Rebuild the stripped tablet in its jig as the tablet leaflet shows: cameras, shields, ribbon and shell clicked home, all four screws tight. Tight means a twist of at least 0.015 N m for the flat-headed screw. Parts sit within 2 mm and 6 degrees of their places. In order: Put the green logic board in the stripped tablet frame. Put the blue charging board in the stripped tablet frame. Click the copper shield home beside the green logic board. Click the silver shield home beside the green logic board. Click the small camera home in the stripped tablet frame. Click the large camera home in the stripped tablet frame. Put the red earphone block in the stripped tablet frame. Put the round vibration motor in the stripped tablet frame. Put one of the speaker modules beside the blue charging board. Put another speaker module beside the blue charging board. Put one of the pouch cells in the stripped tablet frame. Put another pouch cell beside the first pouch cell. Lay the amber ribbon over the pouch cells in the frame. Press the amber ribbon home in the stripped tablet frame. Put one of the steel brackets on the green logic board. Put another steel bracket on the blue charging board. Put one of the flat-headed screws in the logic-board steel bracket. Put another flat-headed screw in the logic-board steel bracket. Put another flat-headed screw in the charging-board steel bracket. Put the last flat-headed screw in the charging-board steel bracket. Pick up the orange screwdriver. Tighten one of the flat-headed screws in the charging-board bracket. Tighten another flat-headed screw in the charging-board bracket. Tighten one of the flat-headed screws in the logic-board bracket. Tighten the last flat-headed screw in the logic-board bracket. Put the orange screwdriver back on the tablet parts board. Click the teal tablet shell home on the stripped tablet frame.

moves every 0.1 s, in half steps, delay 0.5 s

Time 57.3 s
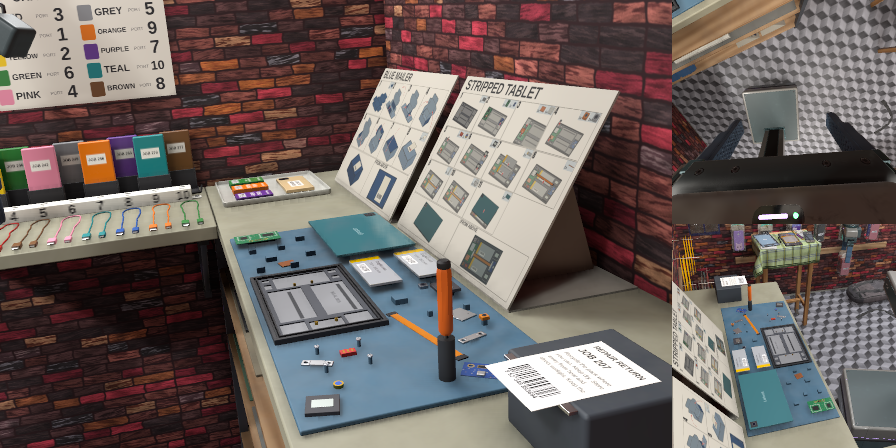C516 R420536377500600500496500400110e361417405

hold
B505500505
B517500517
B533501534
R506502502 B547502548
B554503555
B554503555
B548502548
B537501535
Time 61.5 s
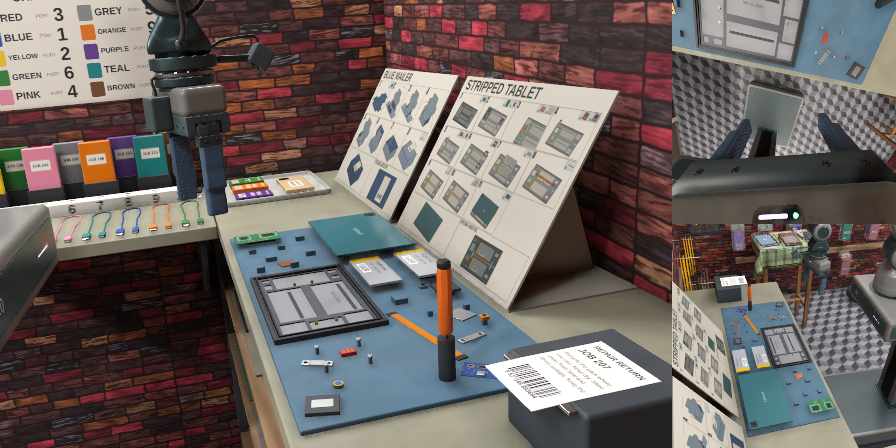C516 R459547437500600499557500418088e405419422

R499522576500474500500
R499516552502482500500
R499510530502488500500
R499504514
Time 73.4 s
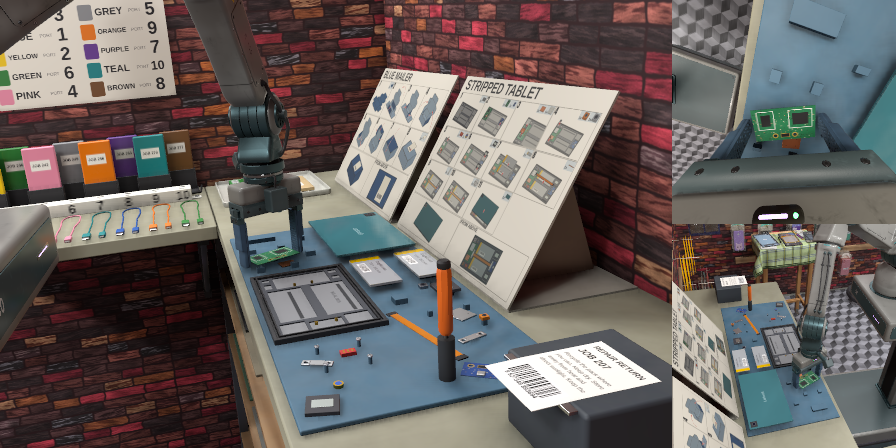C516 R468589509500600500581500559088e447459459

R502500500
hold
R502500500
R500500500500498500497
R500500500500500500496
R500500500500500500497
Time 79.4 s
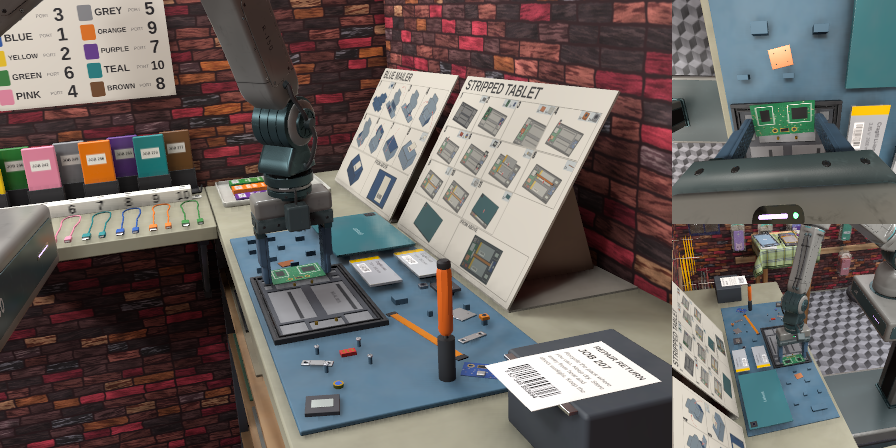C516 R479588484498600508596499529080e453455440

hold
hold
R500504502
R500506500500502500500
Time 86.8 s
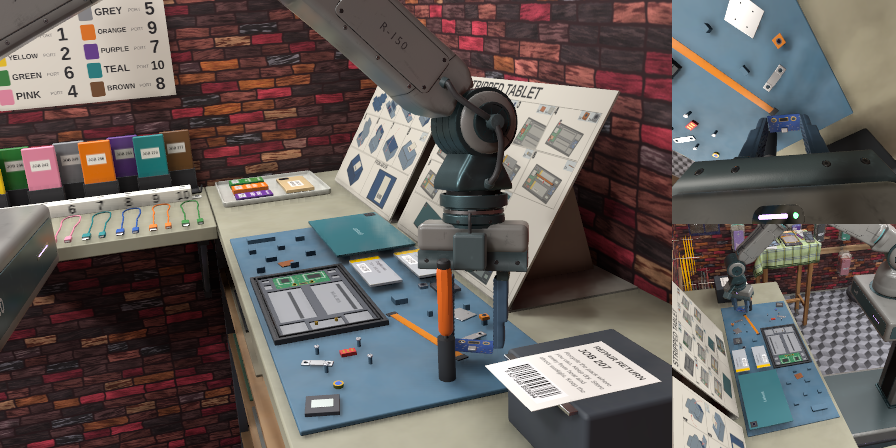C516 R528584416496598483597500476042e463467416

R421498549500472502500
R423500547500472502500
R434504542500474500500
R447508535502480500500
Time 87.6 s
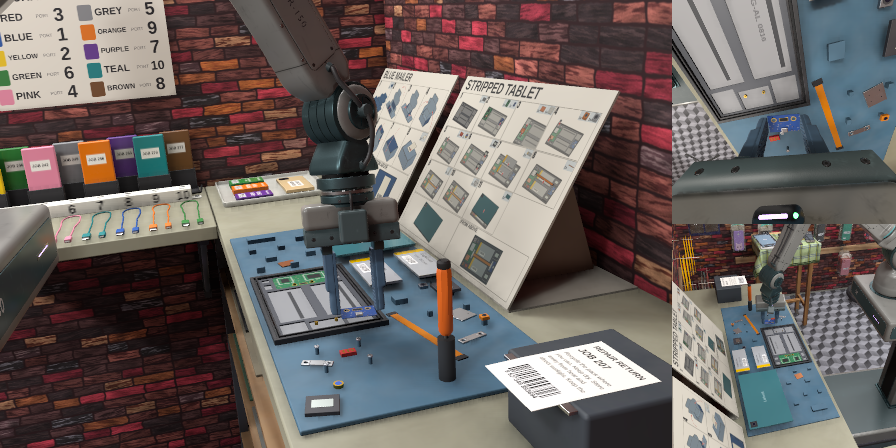C516 R497583438502598482599501517042e451450429

R500500500
R500500500
R500502500
R502508500
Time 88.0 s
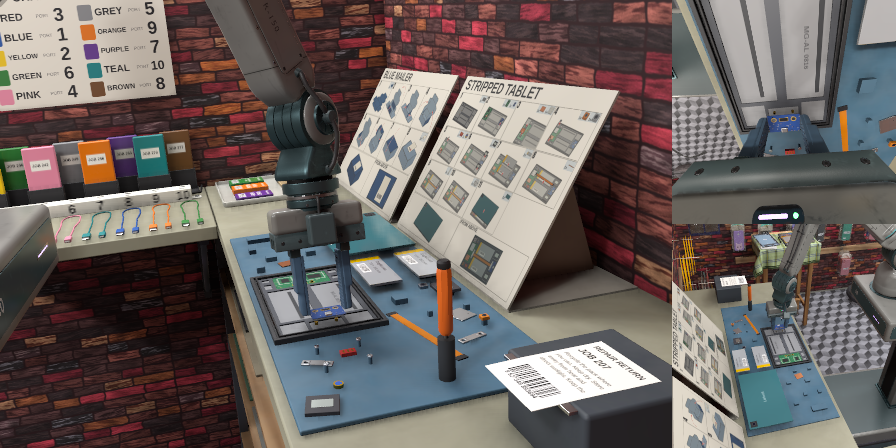C516 R490585442504598483597500525042e450449432

R502514500
hold
hold
R498500498
hold
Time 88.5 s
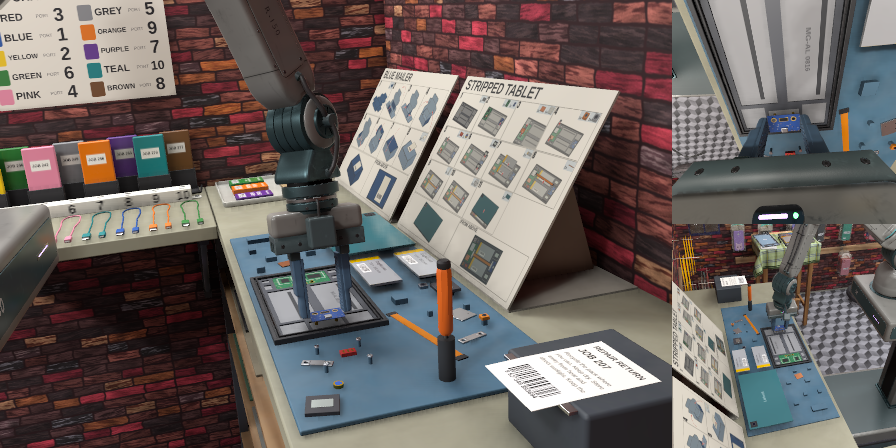C516 R490586442504598483597500525042e451450433

hold
R500502500
R500504500
hold
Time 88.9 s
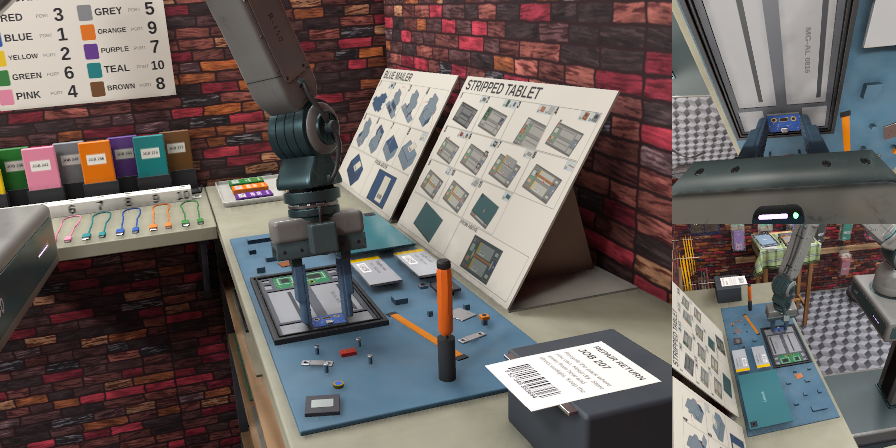C516 R491588442504598483597500525042e451451433

R500500498
R498502498
hold
hold
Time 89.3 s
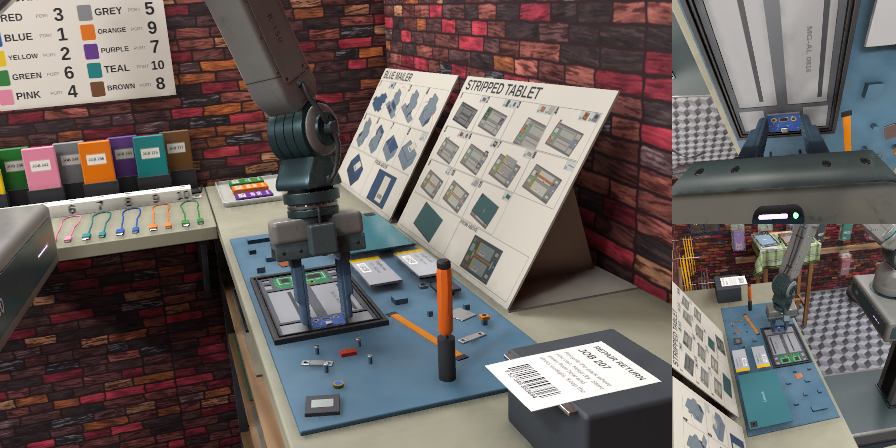C516 R491588442504598483597500525042e452452433

R500502498500498502510
R500502498500498502504
hold
hold
hold
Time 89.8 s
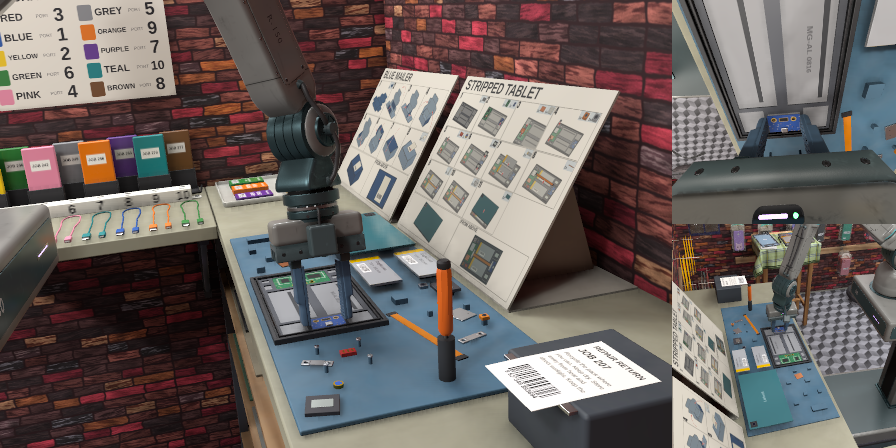C516 R491588442505598483597500525042e451451433

hold
R500484500
R497468506
R491454531504498500500
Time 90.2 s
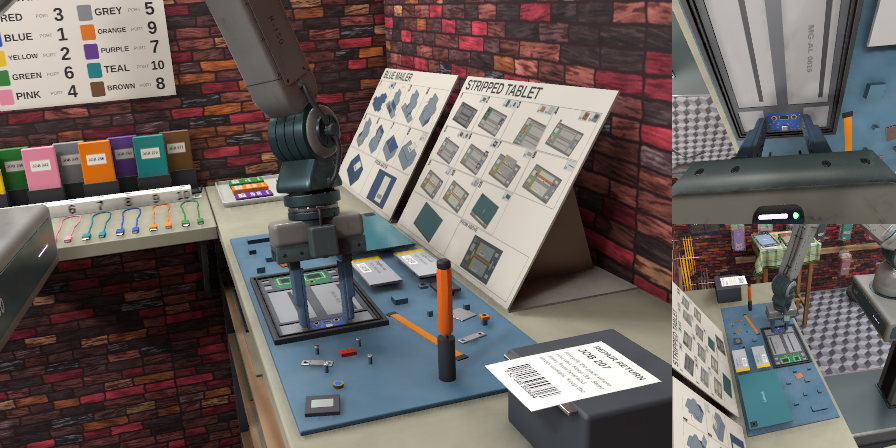C516 R491589442504598483596501526046e452452433

R484450561506494501497
R476466588506490503500
R472486606508490503497
R472498612508490503500
R470500612508490503497
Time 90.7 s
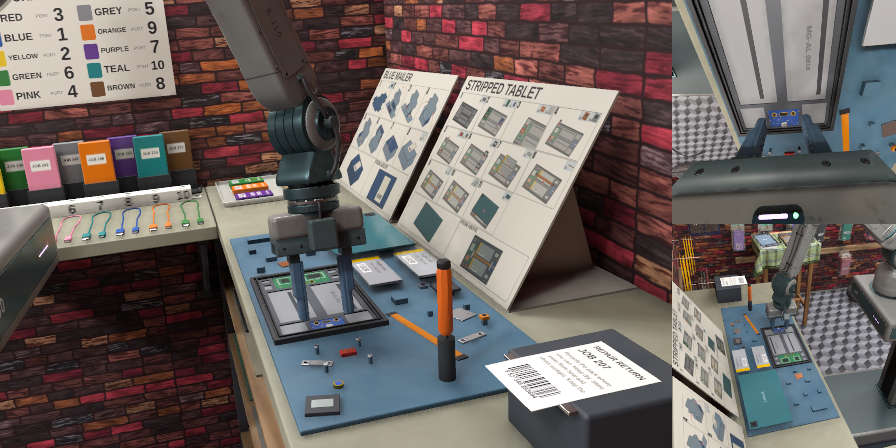C516 R490585442504598483597501526046e450450432

R470500612508490503500
R470500612508490503497
R472500612508490503500
R472504606508492505500
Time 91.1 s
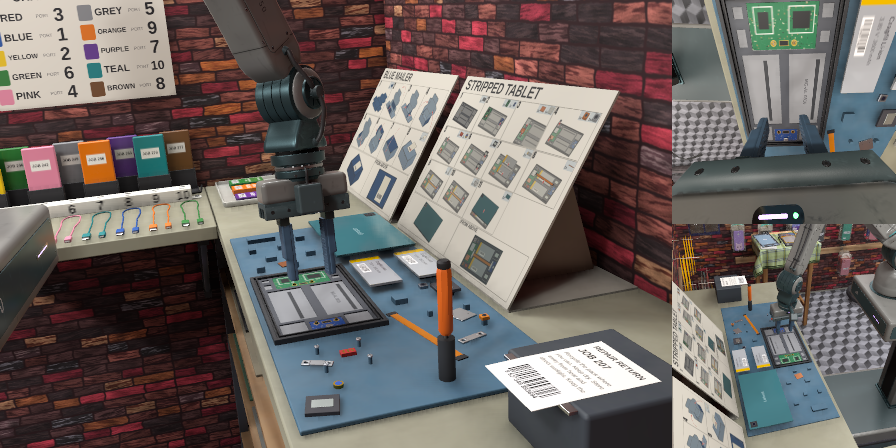C516 R486578459504599488595500532040e446446436

R476514590508492505500
R482526569506494503500
R489528537506496501500
R497524512504498500500
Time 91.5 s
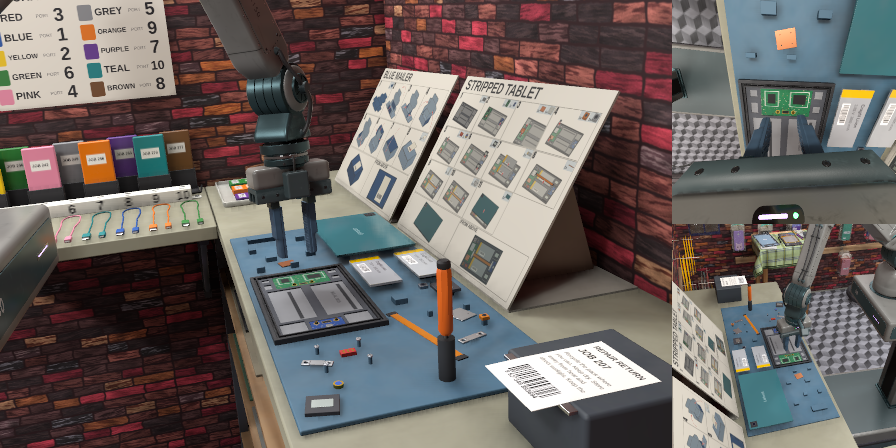C516 R480578483502600493592500539034e445448445

R500514500502498500500
hold
hold
hold
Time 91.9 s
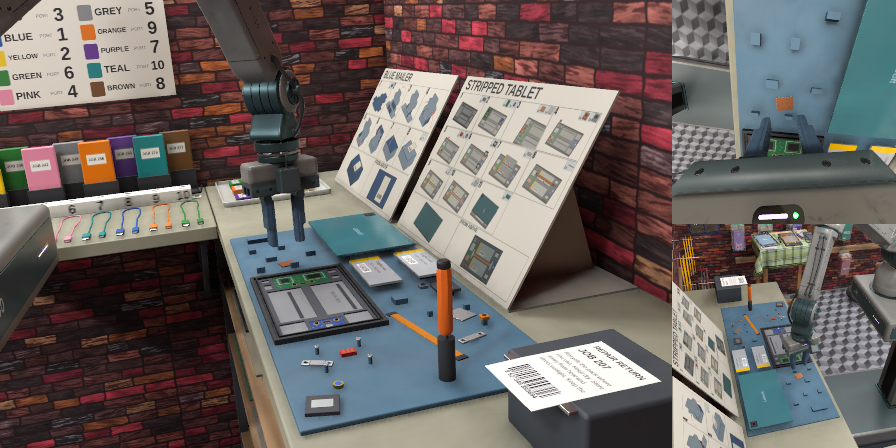C516 R474582504500600498590501544034e447455455

hold
hold
R500508498
R500516498500502500500
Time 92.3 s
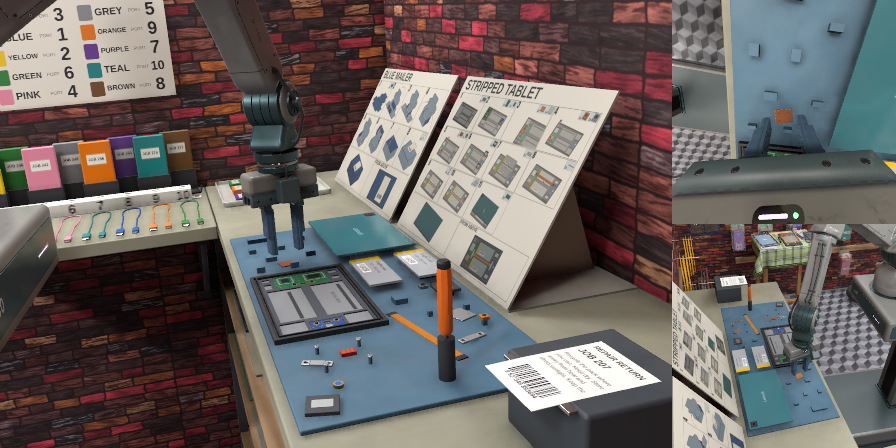C516 R474585504500600500589500545034e447457455

R500522500
R500524500500502500500
R500520500
R502512500
hold
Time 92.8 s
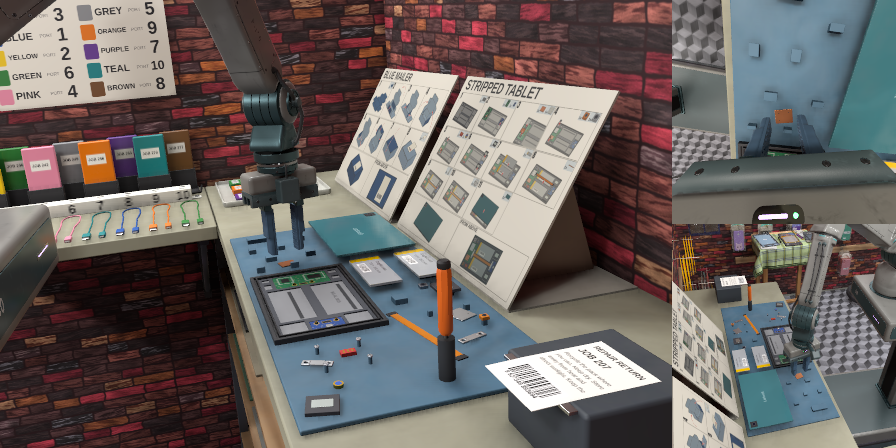C516 R474586504500600500589500545034e448457456

hold
R500502500
hold
hold
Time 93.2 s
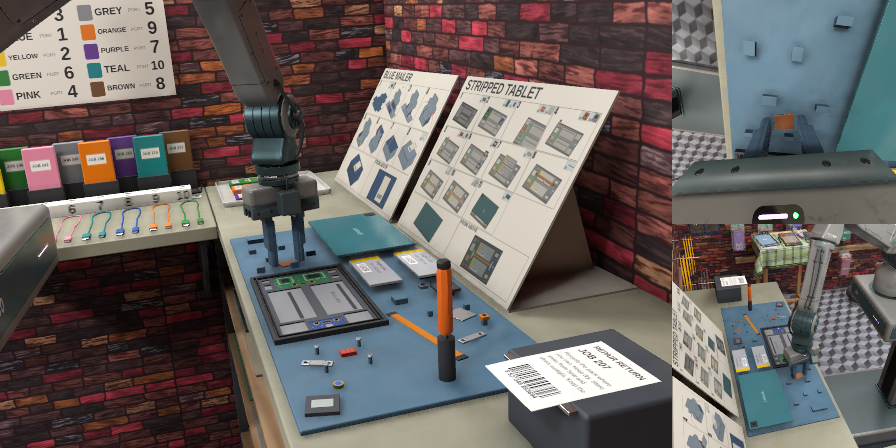C516 R474590504500600500590501544034e449460458

R500504500500500500497
hold
R498504500500500500497
hold
R498504498500500500497
hold
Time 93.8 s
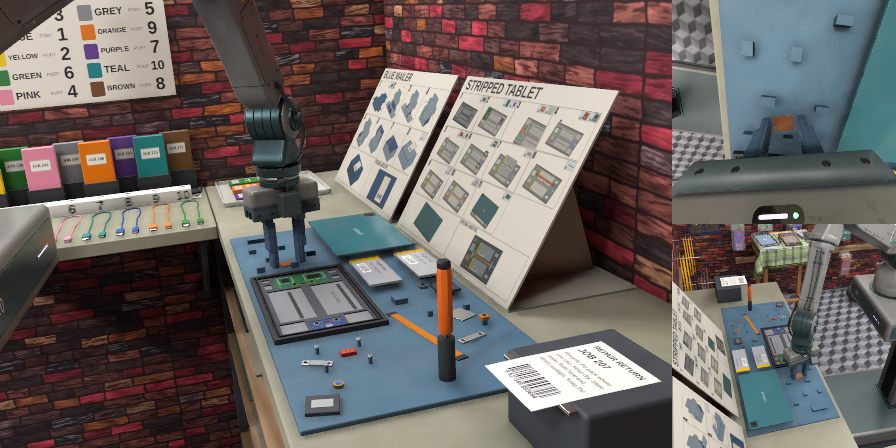C516 R474590504500600500590500544031e449460458

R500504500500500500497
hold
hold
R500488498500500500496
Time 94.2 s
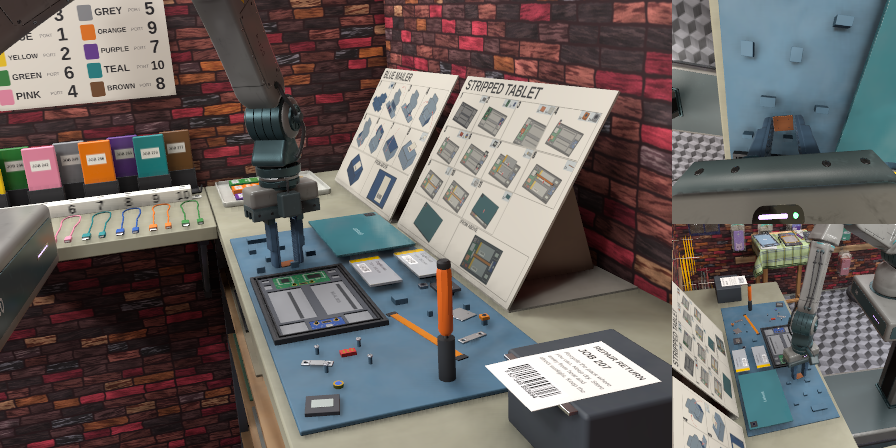C516 R474590504500600500590500544025e449460458

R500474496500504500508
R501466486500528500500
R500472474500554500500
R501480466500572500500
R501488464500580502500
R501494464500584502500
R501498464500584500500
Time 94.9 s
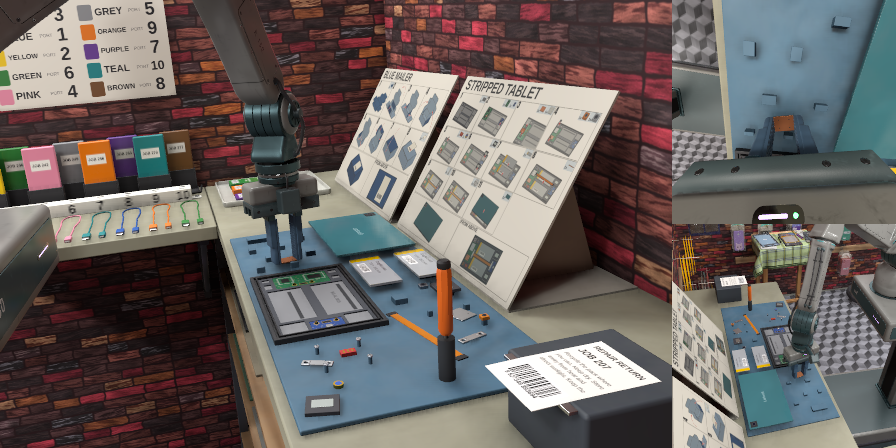C516 R474587504500600500591500541025e447457456

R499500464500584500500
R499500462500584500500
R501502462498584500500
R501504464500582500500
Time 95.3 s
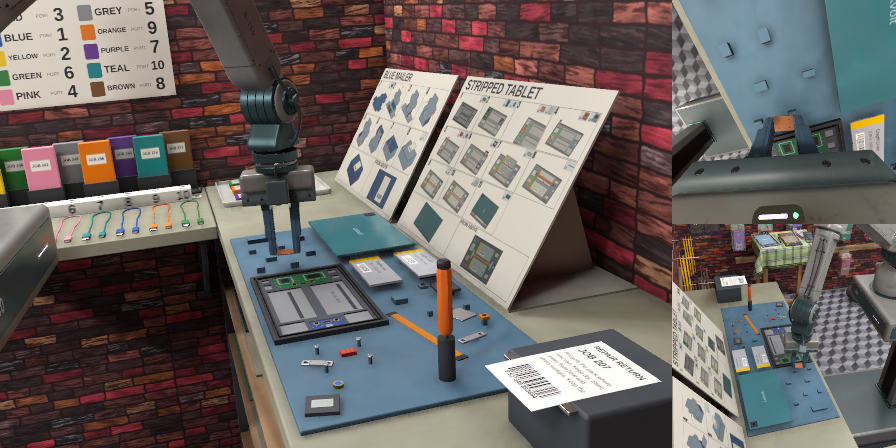C516 R474583497500600500600500496026e444452455

R501506472500572500500
R500508478500558500500
R501508488500540500500
R501508494500526500500
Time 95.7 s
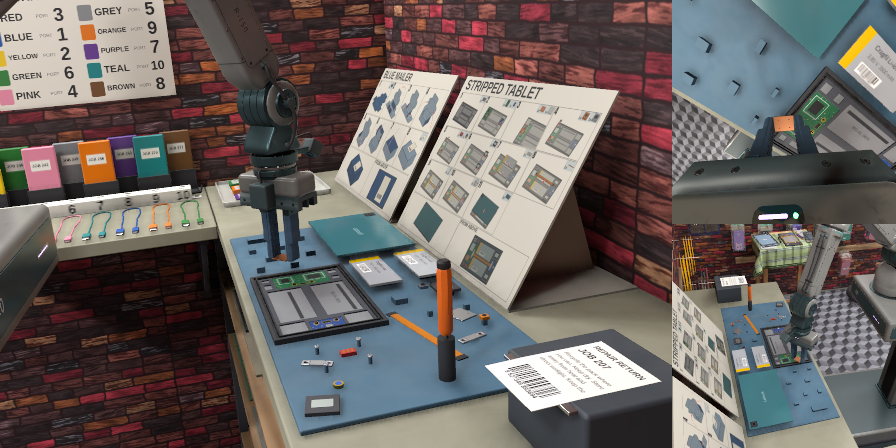C516 R475583489500600500574500433025e439449457

hold
hold
R500500500500500500500
hold
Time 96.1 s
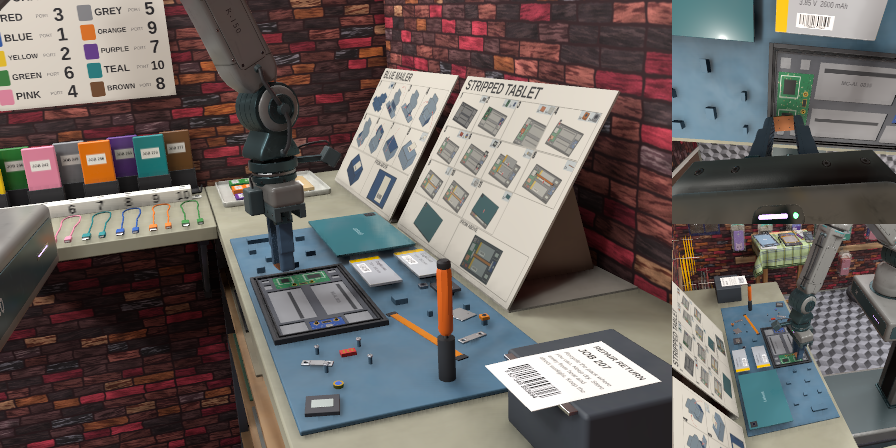C516 R475584483500600500537500407025e438448458

R500502500
R500508500
R500512500
R500512500
R500508500
R500504500
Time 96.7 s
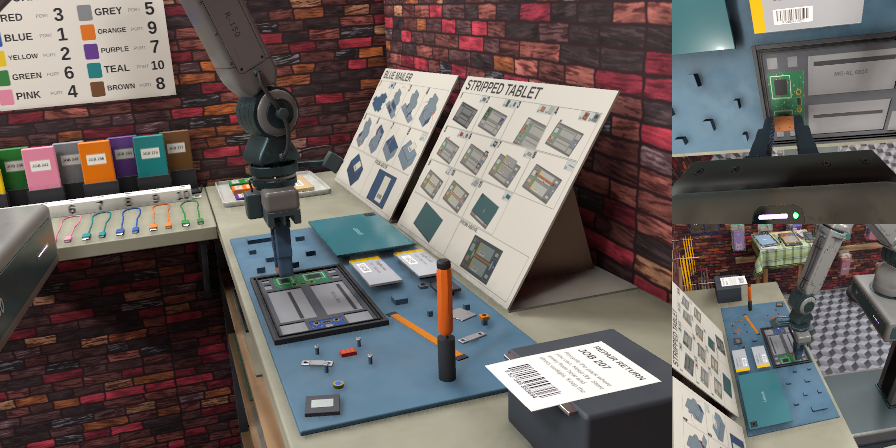C516 R475585483500600500525500403025e438449459

hold
hold
R502500500
hold
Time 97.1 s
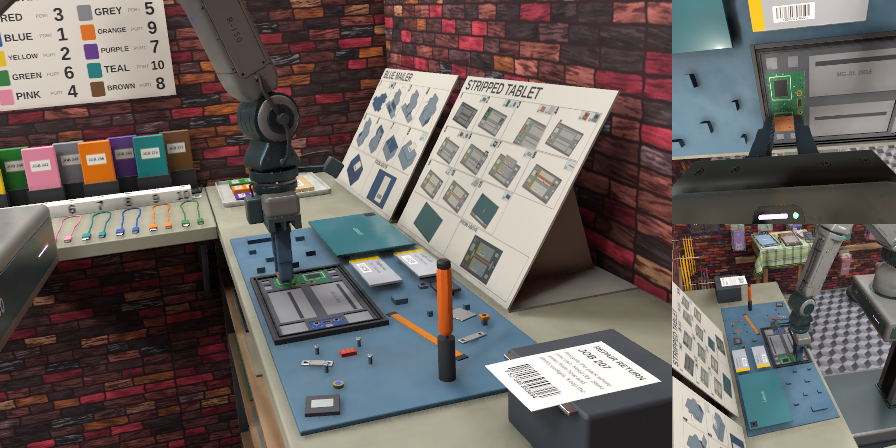C516 R475587483500600500526500403025e439450460

hold
hold
R500500500500502500510
R500500500500502500505
hold
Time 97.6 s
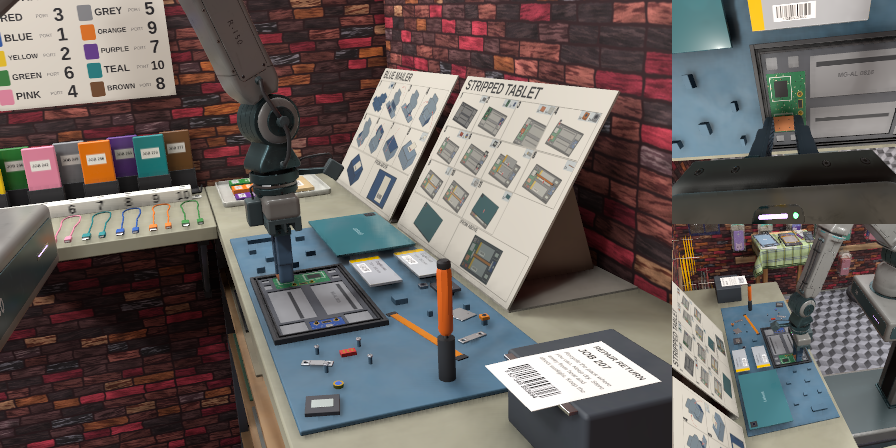C516 R475588483500600500526500403025e439451460

hold
hold
hold
R500498500
R500496500
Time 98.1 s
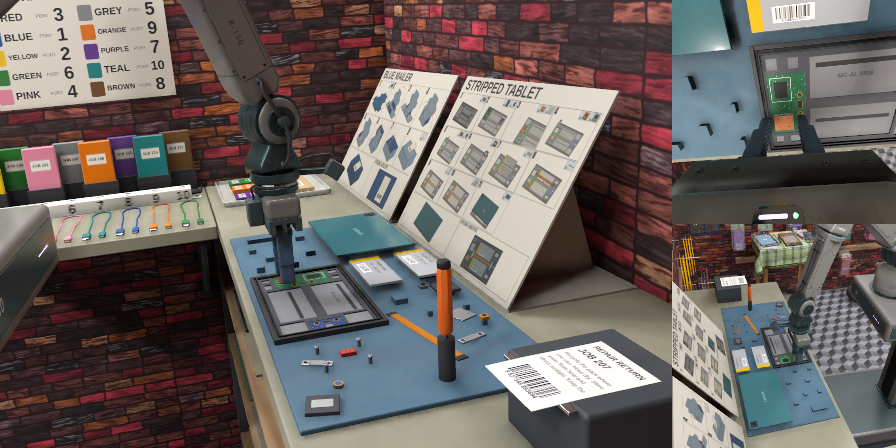C516 R475588483500600500525500403030e439451460

R498496500
R498498500500498500469
R498502500
R498506500
R500510500
R500510500
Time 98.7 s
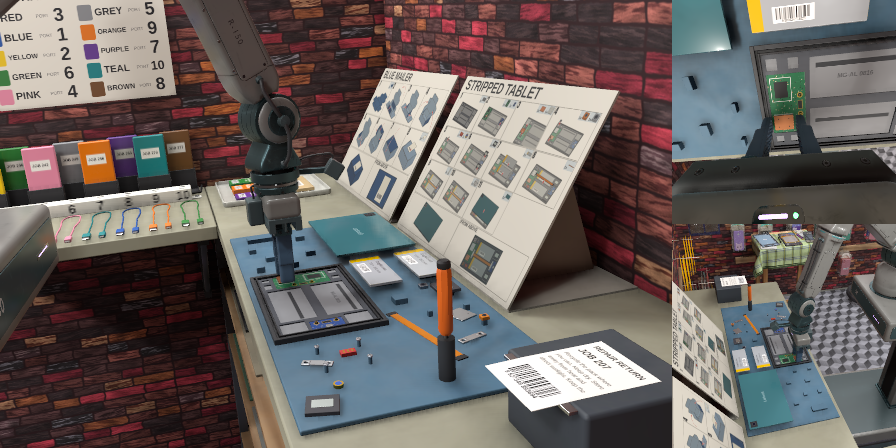C516 R475588483500600500525500403030e439450460

R500512498
R500514498
R500514498
hold
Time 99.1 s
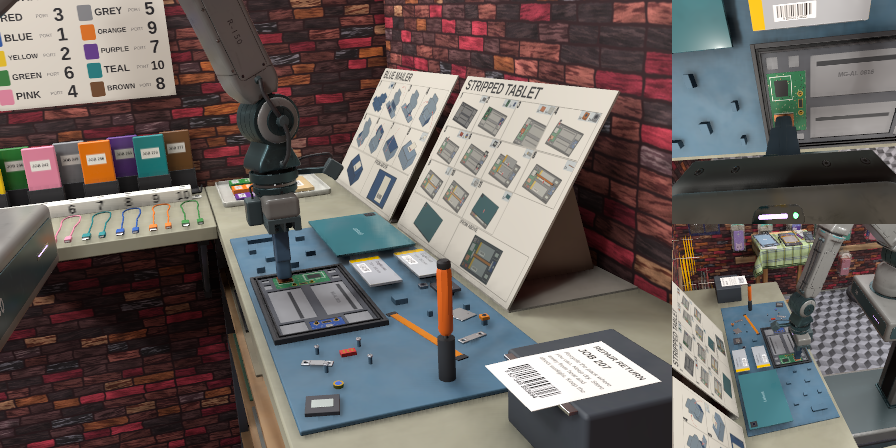C516 R475588483500600500526500403000e440451461

hold
R500498500
R502480496
R519454486500496500500
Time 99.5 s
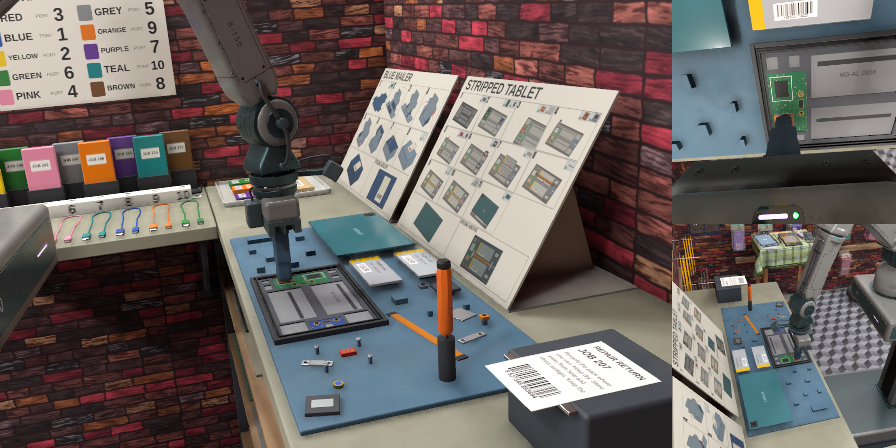C516 R475589483500600500526500403000e440451461

R539438471500490500500
R564454456500486500500
R581480445500486502538
R590496440500486502500
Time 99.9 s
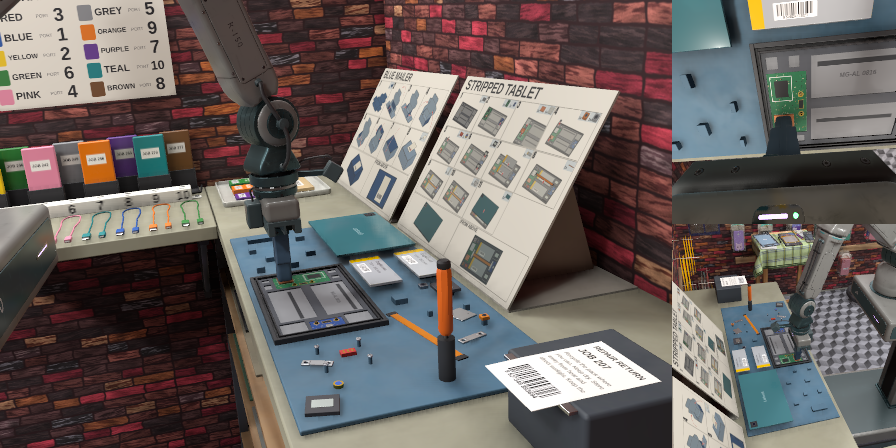C516 R475588483500600500526500403000e439450460

R592500438500486500500
R590500438500484498500
R590500438500484500500
R592500438500486500500
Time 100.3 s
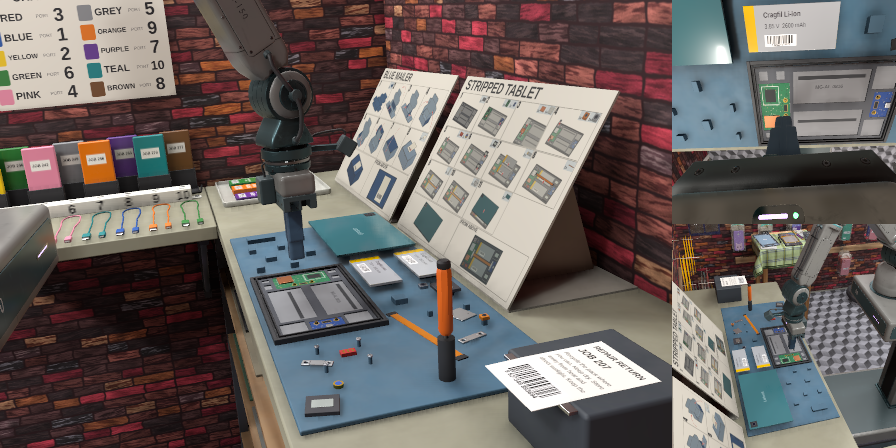C516 R485578476500600500533500406000e442447450

R592500438500486500500
R590502438500484498500
R586506441500486498500
R573516450500488500500
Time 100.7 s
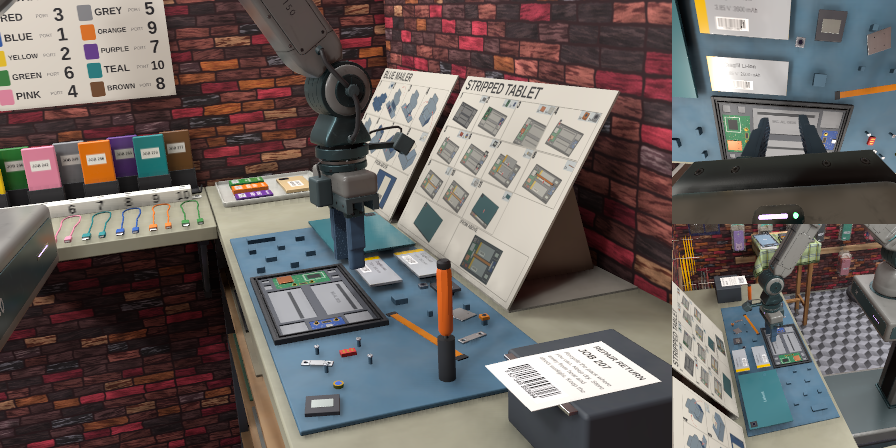C516 R504578463500600500543500410038e451453440

R554526463500488500500
R528530480
R509524493500496498500
R502514500
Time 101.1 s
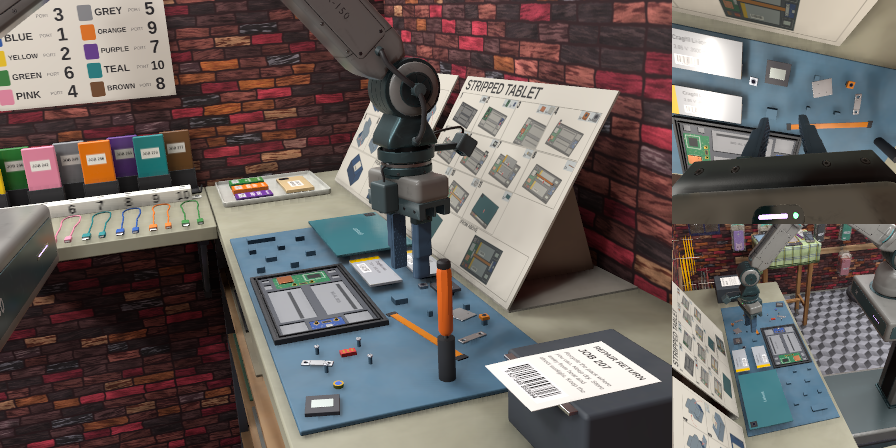C516 R523578449499600500553501415038e460463431

R500504502
hold
hold
R500508500
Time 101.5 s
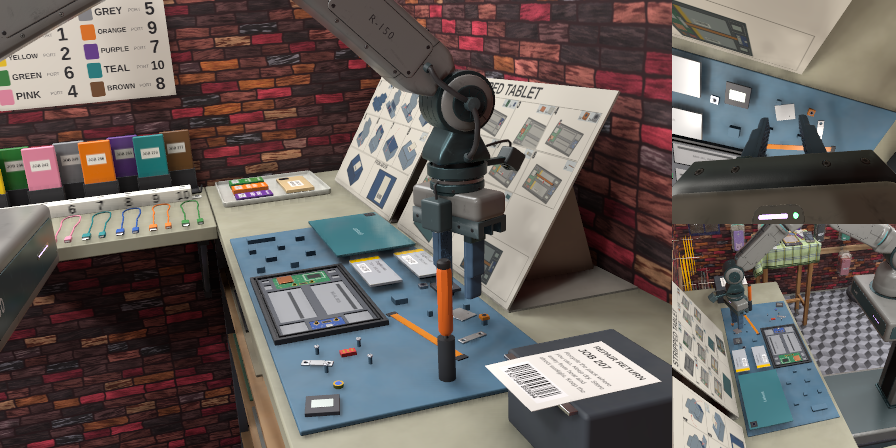C516 R532584443499600500558501419038e464471428

R500516500
R500522500
R500522500
R500518498
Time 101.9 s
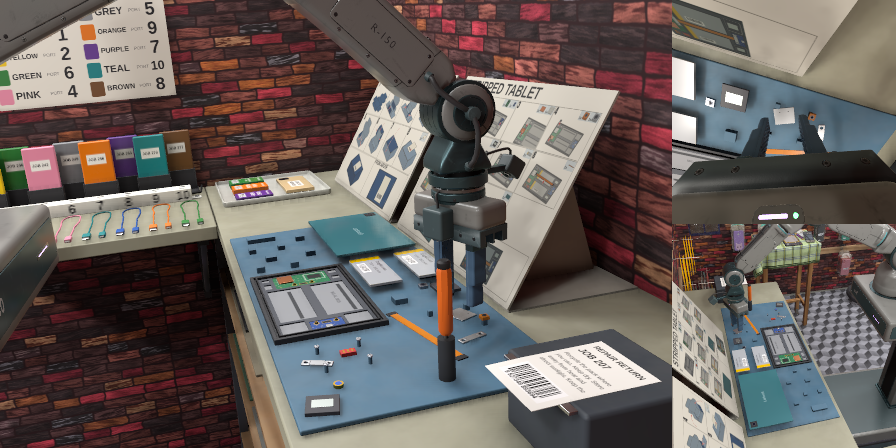C516 R532585443499600500559501419038e464471428

R500512498
hold
hold
hold
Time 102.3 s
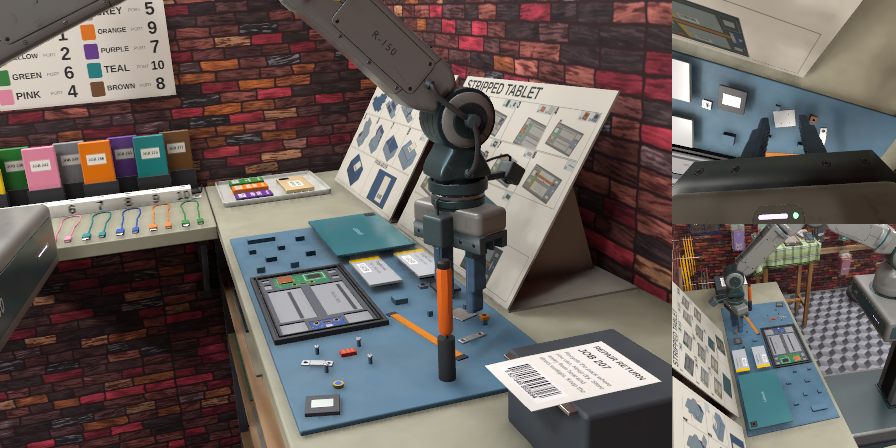C516 R532588443499600500559501419038e465474428

R500502500
hold
hold
R500502500500500500497
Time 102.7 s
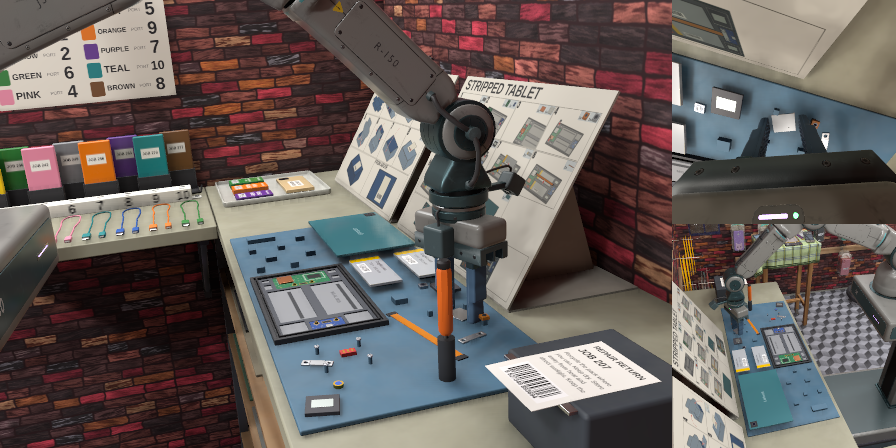C516 R532590443500600500559500419038e466474428

hold
R500504502500500500497
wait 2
R500502502500500500497
hold
R498502500500500500497
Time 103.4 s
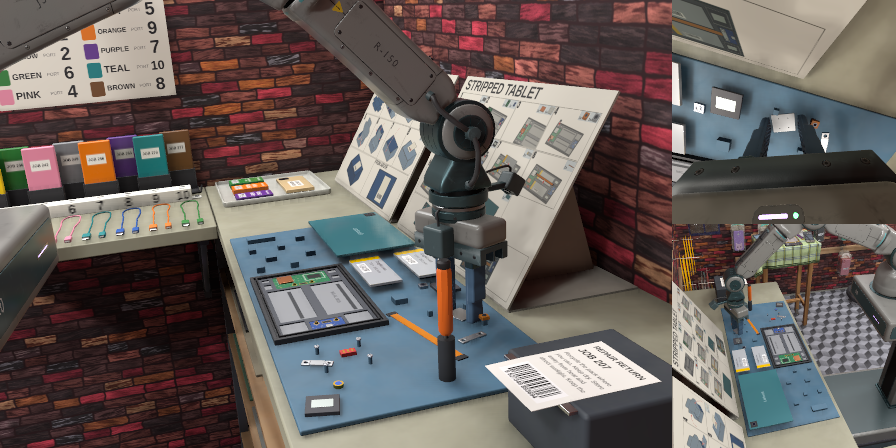C516 R532590443500600500559500419032e466475428

hold
hold
R500488500
R496470504500496500500
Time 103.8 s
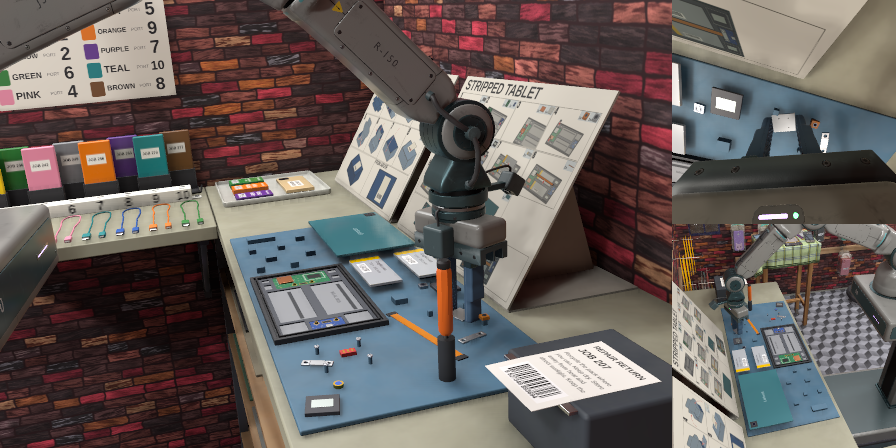C516 R532590443500600500559500419029e466474428

R478448520500480500500
R456442538500464500500
R434460558500450500500
R421482571500444500500
R415496577500444502500
R415498577500444502500
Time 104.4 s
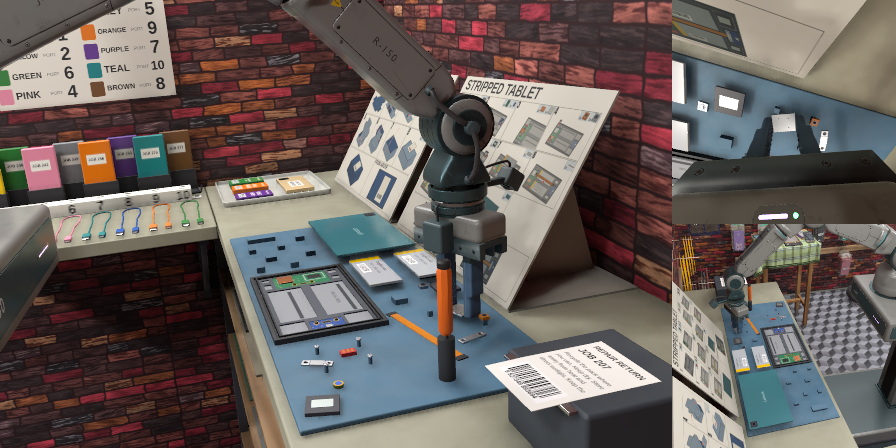C516 R532586444500600500561500421029e464469428

R415500577500442500500
R413500576500442500500
R413502578500444500500
R417504575500446500500
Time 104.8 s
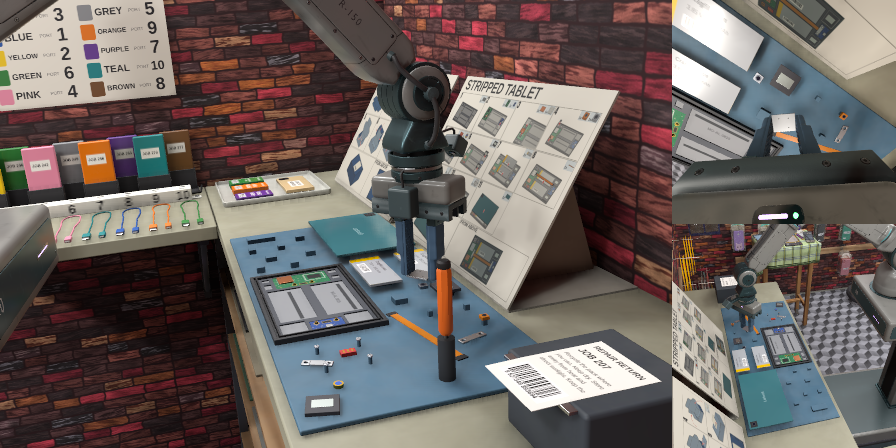C516 R517579456500600500585500448029e457459432

R430514562500452502500
R448522545500460502500
R472528526500472500500
R489526509500484500500
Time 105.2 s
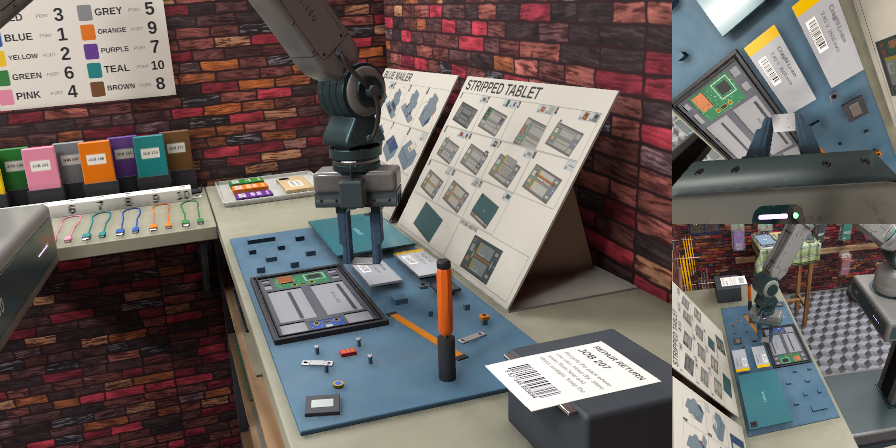C516 R501579471500600500598500482029e453454437

R498516500500492500500
hold
hold
hold
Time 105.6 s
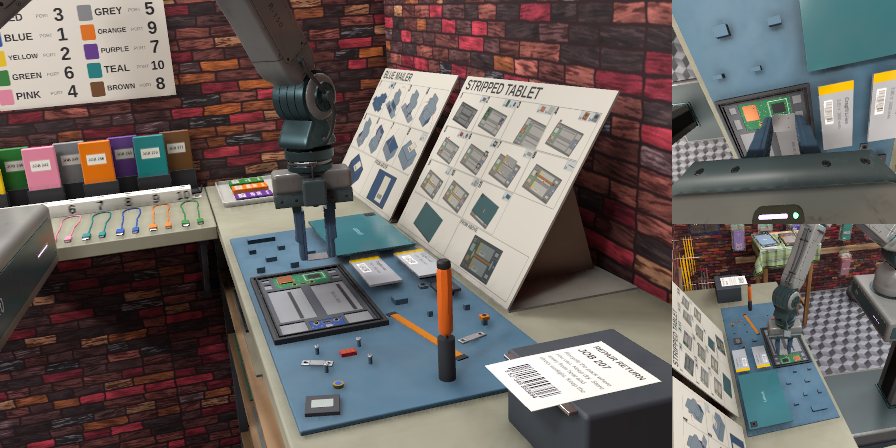C516 R487582484500600499598501518029e450453444

R500508500
R500516500
R500518500
R500514498
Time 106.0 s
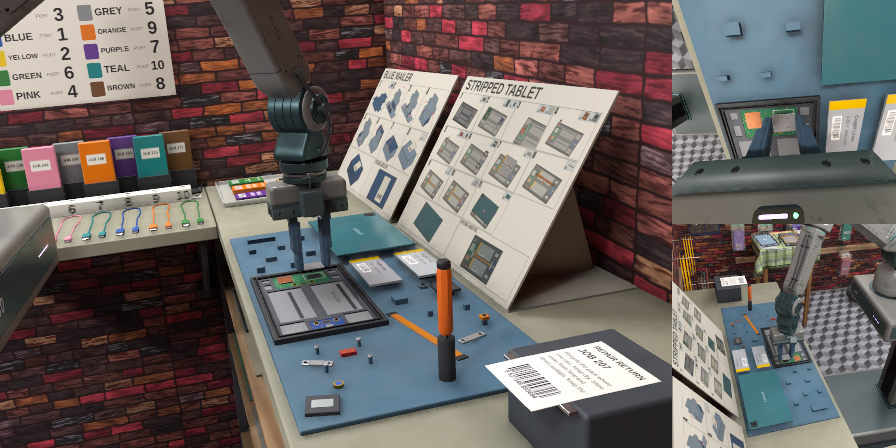C516 R485585485500600499597500526029e451455446

hold
hold
hold
R500500502
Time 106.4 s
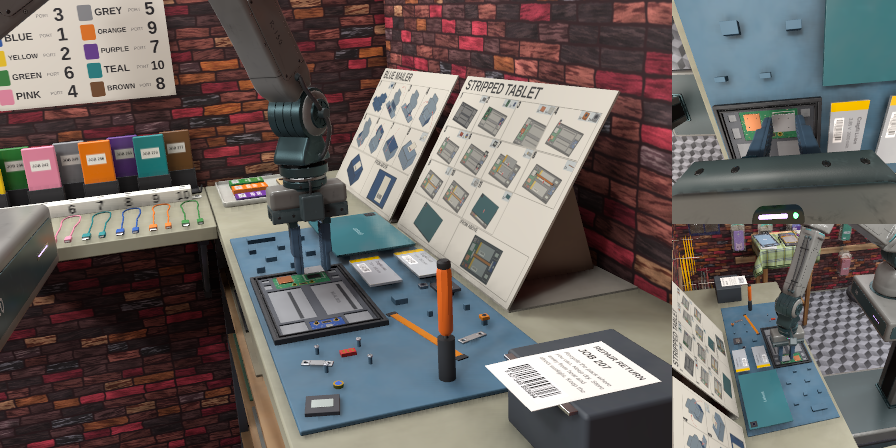C516 R485588485500600499597500525029e452457447

hold
R500500502
hold
hold
R500500500500500500505
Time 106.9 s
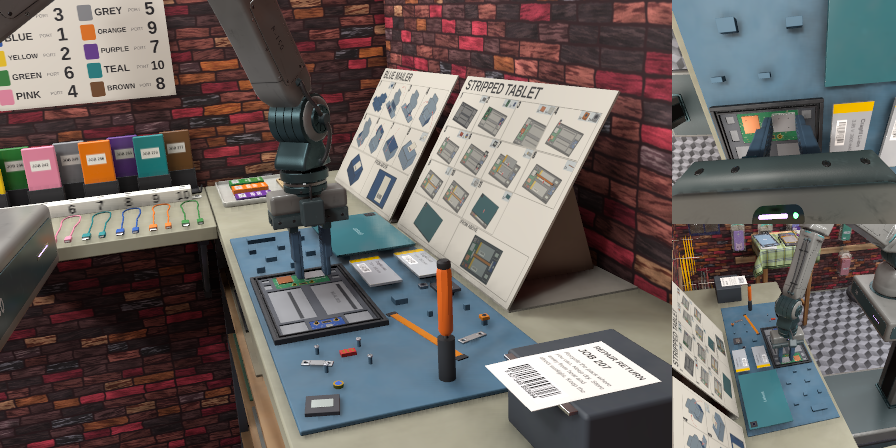C516 R485589485500600499597500525029e452457447

hold
hold
hold
hold
hold
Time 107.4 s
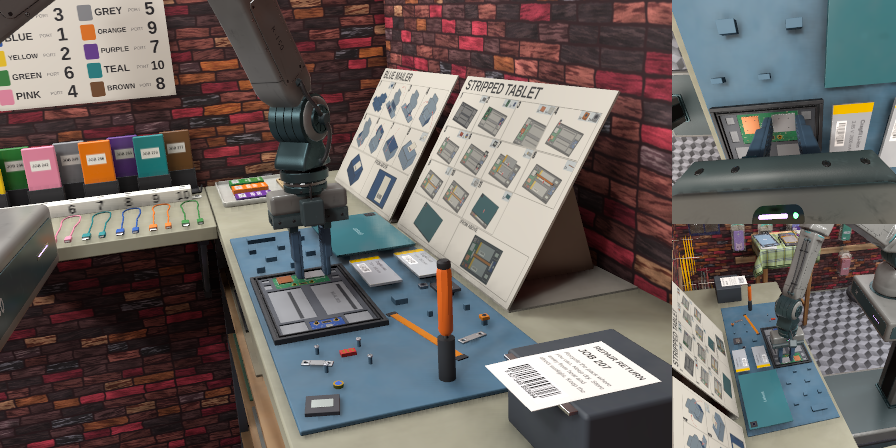C516 R485589485500600499597500525030e452457447

R500496500
R500494500
R500494500
R500494500
hold
R500498498500502500466
R500502498
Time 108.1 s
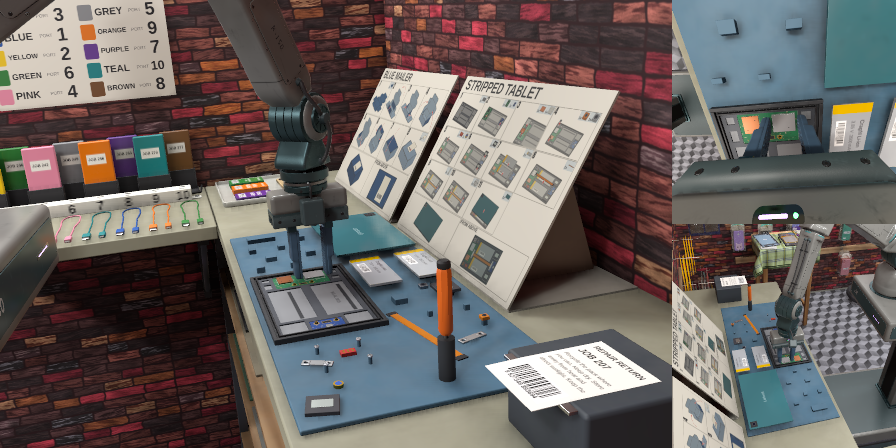C516 R485588486500600499597500525034e452457447

R500506498500500500500
R500510500
R500510500
R500512500
